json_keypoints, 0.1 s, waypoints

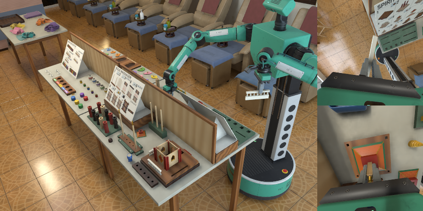R 707 -356 916, -1 0 -100, -96 -29 1, 14. L 448 364 1316, -1 0 -100, -29 -96 0, 11. Base. Camera 1369 1436 2166, -24 -79 -57, -94 34 -7
{"right": {"points": [708.0, -356.2, 1036.1, 723.2, -351.4, 916.0, 690.8, -361.3, 916.3]}, "left": {"points": [448.7, 363.7, 1436.0, 443.4, 348.8, 1316.1, 452.3, 378.6, 1316.0]}, "base": [0.0, 0.0, 0.000]}

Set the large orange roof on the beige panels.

{"right": {"points": [707.2, -356.4, 1107.5, 720.7, -352.5, 987.5, 694.8, -360.4, 987.4]}, "left": {"points": [448.4, 363.7, 1436.6, 444.0, 351.2, 1316.6, 451.5, 376.2, 1316.5]}, "base": [0.3, -0.7, 0.000]}
